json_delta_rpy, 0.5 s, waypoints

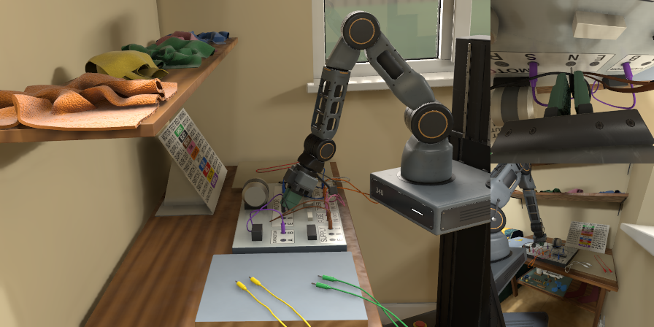R 432 -137 78, 54 -4 -84, 8 100 0, 10. Base. Camera 1025 1191 676, -32 -90 -31, -93 35 -6

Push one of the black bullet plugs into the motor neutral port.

{"arm": {"position": {"x": -0.6, "y": 0.1, "z": -24.0}, "rotation": {"roll": 0.0, "pitch": -0.2, "yaw": 0.0}, "grip": 0.00}}
